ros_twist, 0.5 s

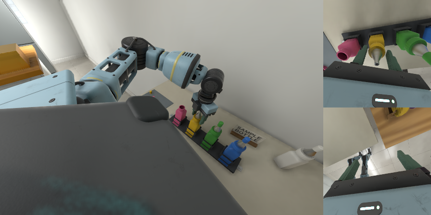R 352 -363 251, 0 -1 -100, 0 -100 1, 110. L 460 257 139, 0 1 -100, -18 -98 -1, 54. Base. Head 58 47. Camera 132 68 561, 36 59 -73, 85 -52 0

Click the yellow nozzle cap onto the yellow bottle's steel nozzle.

right_twist: {linear: {x: 0.000, y: 0.000, z: 0.000}, angular: {x: 0.00, y: 0.00, z: 0.00}}
right_gripper: {position: 0.110}
left_twist: {linear: {x: 0.000, y: 0.012, z: 0.118}, angular: {x: 0.00, y: 0.00, z: 0.25}}
left_gripper: {position: 0.054}
cmd_vel: {linear: {x: 0.000, y: 0.000}, angular: {z: 0.000}}
head: {pan: 0.00, tilt: 0.00}
